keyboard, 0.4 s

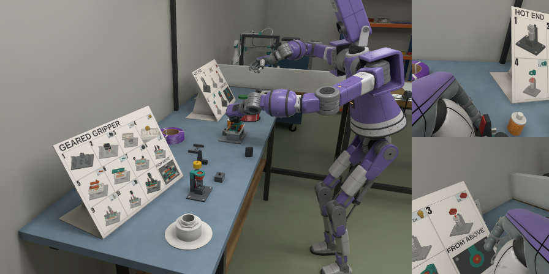R 274 431 2002, -65 71 -27, -38 0 93, 30, tips 16 16 107, 16 78 108, 6 44 74, -10 40 66. L 152 556 1556, 19 72 66, 95 4 -32, 5, tips 16 -32 124, 16 -59 125, 7 -45 62, -10 -43 56. Base. Camera 657, 0 39 92, 100 0 0

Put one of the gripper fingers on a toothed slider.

L> d1 f2 w2 x5
